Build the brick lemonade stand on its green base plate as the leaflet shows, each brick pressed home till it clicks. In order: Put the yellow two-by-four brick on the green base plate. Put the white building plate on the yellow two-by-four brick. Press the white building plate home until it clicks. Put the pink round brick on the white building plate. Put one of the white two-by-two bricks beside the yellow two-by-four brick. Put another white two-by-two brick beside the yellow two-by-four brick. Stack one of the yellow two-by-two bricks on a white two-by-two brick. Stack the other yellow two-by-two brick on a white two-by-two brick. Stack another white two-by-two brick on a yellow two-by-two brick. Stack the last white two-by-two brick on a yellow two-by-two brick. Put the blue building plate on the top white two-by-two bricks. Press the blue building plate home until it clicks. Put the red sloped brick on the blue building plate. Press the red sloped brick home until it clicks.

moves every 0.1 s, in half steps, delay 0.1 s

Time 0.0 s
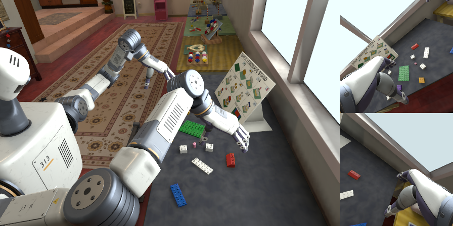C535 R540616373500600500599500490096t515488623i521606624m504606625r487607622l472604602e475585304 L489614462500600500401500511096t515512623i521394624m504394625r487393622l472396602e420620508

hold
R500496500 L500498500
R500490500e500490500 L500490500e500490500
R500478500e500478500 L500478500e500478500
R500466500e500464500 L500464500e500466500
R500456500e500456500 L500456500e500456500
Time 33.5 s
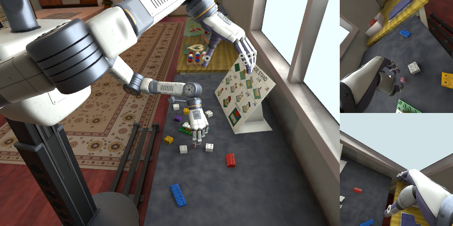C535 R542562392500600500595500470096t515488623i521606624m504606625r487607622l472604602e465532337 L526673443500600500484500599032t515477624i523430625m506429625r490460566l478461560e453630505

Lt499504501i500498500m500499501r500500501l500500501
hold
hold
hold
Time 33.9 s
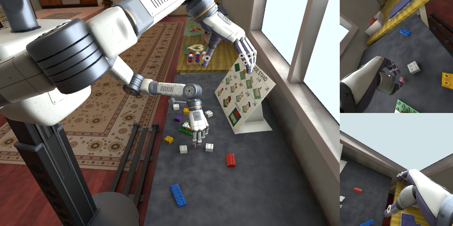C535 R542562392500600500595500470096t515488623i521606624m504606625r487607622l472604602e465532337 L526674443500600500484500599024t515472624i523433625m506433625r490460566l479461560e453631504

hold
L498514501t500494500i500504500m500505500
L497528499
L497534499t500494500i500504500m500506500
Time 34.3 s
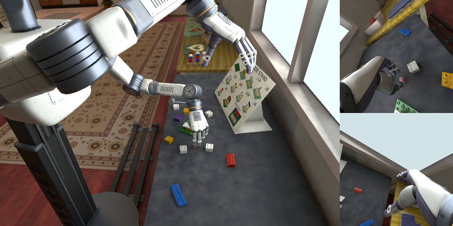C535 R542562392500600500595500470096t515488623i521606624m504606625r487607622l472604602e465532337 L526674443500600500484500599028t515475625i523431625m506431626r490460567l478461560e453631504

L500526500t500495500i500504500m500506500
L500516500t500496500i500504500m500506500
Lt500495500i500504500m500506500
Lt500495500i500505500m500506500
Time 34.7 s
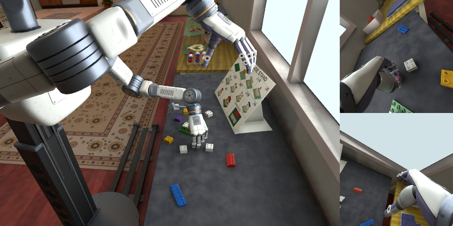C535 R542562392500600500595500470096t515488623i521606624m504606625r487607622l472604602e465532337 L525680443500600500484500599013t515467625i523438625m506440626r490460567l478461560e452632503

Lt500500499i500505500m500501499
Lt500501499i500505500m500500499
Li500505500
Lt501493499i500501499m500504499r500500499l500500499
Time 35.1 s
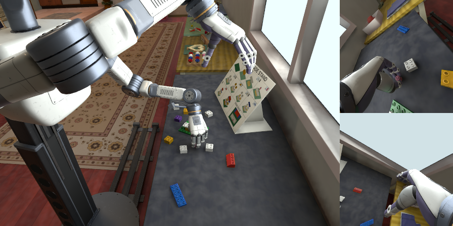C535 R542562392500600500595500470096t515488623i521606624m504606625r487607622l472604602e465532337 L525680443500600500484500599011t515468624i524443626m507441625r490460567l478461560e452632503

L500490504t501486497i499502499m499507498r500500497l501500498
L500472512l501500497
L501458537499498498500t501488496i499505498r500500497
L501454570497496499500t501488496i499507497m500507496r500500497l501499497
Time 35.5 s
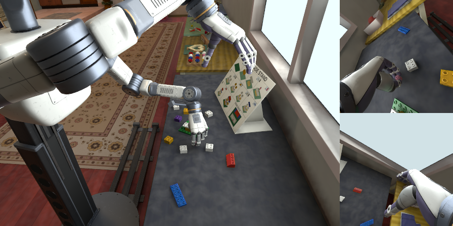C535 R542562392500600500595500470096t515488623i521606624m504606625r487607622l472604602e465532337 L525676444500600500484500599008t515465624i524441626m506442626r490460564l479461558e452631504

L500458599497494499500r500500497e478476556
L500468610498494501500i499506498m500507497r500500497l501499498e473474556
L499482594t501487496r500500497l500500498
L501500558500498500500t501486496m500508497l500500498
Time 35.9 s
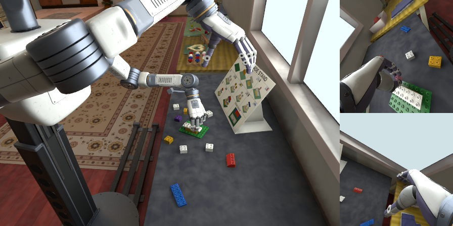C535 R542562392500600500595500470096t515488623i521606624m504606625r487607622l472604602e465532337 L525669463501600499480502598007t515465624i524442625m506443625r490460561l479460555e448627514

L501508525t501485495i498507497r500499497l500500498
Lm499509496l500499498
Lr500499498
L500500500r500499498l500499499
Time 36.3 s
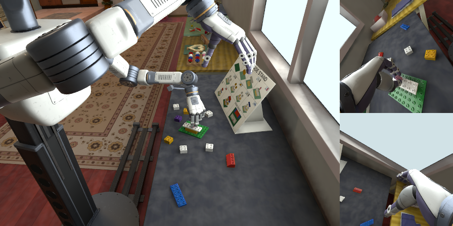C535 R542562392500600500595500470096t515488623i521606624m504606625r487607622l472604602e465532337 L525670468501600498479502598007t515465624i524442625m506443626r490459558l479460552e446625518

hold
hold
Lt500484495i499508498r499498499l500499499
Lt500484494
Lm500509495
